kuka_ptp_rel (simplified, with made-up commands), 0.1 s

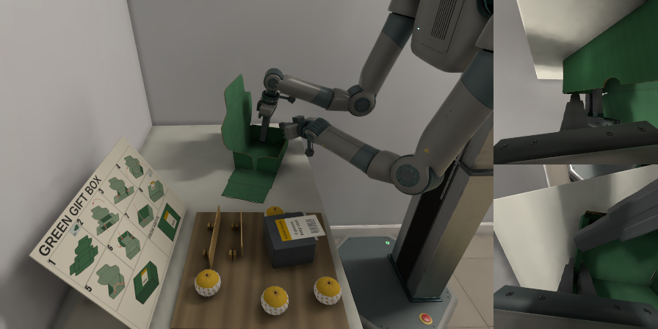R joints 13 -2 7 96 -5 -100 10, 557 -283 27, 13 -5 -99, 31 95 0, 10. L joints 14 4 -57 87 40 -25 -22, 482 -254 97, 36 -86 -35, 91 41 -8, 0. Torso joints 926. Base. Camera 635 897 689, 0 -83 -56, -100 1 -1

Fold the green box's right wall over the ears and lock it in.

R: PTP_REL {A1 -0.12, A2 0.03, A3 0.02, A4 0.22, A5 0.04, A6 -0.05, A7 -0.03}
R: GRIP(9.7)
L: PTP_REL {A1 -0.21, A2 -0.01, A3 0.50, A4 1.84, A5 -1.41, A6 -1.82, A7 0.75}
L: GRIP(0.2)
